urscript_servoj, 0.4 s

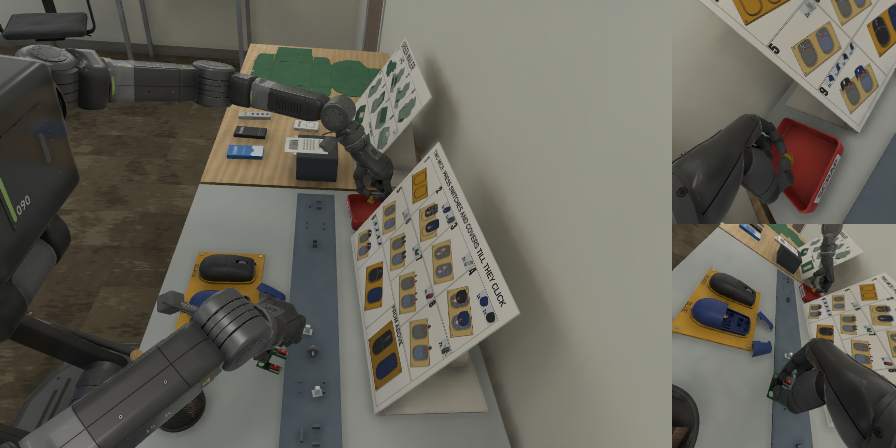R joints 73 56 -72 105 93 -59 -25, 469 -174 878, 0 0 -100, 37 93 0, 2, tips 15 35 124, 16 57 125, 7 45 63, -10 43 56, -22 41 51. L joints 77 40 -73 60 82 -48 -9, 678 276 847, 5 -4 -100, -91 42 -6, 0, tips 18 -37 106, 20 -55 108, 6 -45 63, -10 -43 56, -22 -42 51. Torso joints 250. Base. Camera 525 -576 1493, 6 76 -65, 100 -2 7
servoj([1.2800, 0.9761, -1.2564, 1.8352, 1.6265, -1.0298, -0.4323]) # right
rq_move(251) # right
set_thumb([0.015, 0.035, 0.124]) # right
set_index([0.016, 0.057, 0.125]) # right
set_middle([0.007, 0.045, 0.063]) # right
set_ring([-0.010, 0.043, 0.056]) # right
set_little([-0.022, 0.041, 0.051]) # right
servoj([1.3386, 0.6938, -1.2678, 1.0464, 1.4278, -0.8406, -0.1551]) # left
rq_move(255) # left
set_thumb([0.018, -0.037, 0.106]) # left
set_index([0.020, -0.055, 0.108]) # left
set_middle([0.006, -0.045, 0.063]) # left
set_ring([-0.010, -0.043, 0.056]) # left
set_little([-0.022, -0.042, 0.051]) # left
set_torso([0.250])
set_base([0.000, 0.000, 0.0000])

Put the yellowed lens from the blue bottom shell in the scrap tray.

servoj([1.2799, 0.9762, -1.2560, 1.8347, 1.6277, -1.0301, -0.4331]) # right
rq_move(255) # right
set_thumb([0.016, 0.043, 0.121]) # right
set_index([0.017, 0.049, 0.123]) # right
set_ring([-0.010, 0.044, 0.056]) # right
set_little([-0.021, 0.041, 0.051]) # right
servoj([1.3396, 0.6848, -1.2686, 1.0359, 1.4149, -0.8333, -0.1478]) # left
set_thumb([0.018, -0.042, 0.103]) # left
set_index([0.020, -0.050, 0.105]) # left
set_little([-0.021, -0.041, 0.051]) # left
set_base([0.000, 0.000, -0.0001])
